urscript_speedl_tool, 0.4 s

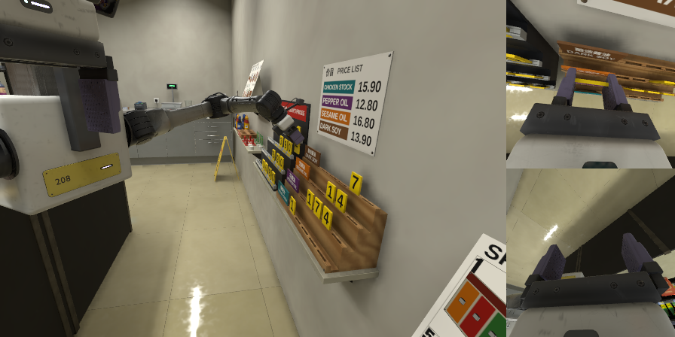R -176 33 203, 0 100 0, -38 0 -93, 94. L 172 177 923, 66 74 11, 17 0 -99, 45. Base. Camera 454, 1 31 95, 100 -2 0

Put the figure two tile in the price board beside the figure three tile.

speedl(in_tool([0.000, 0.000, 0.000, 0.00, 0.00, 0.00]), a=5) # right
rq_move(0) # right
speedl(in_tool([0.068, -0.221, -0.035, 0.00, 0.00, 0.00]), a=5) # left
rq_move(159) # left
set_base([0.000, 0.000, 0.000])
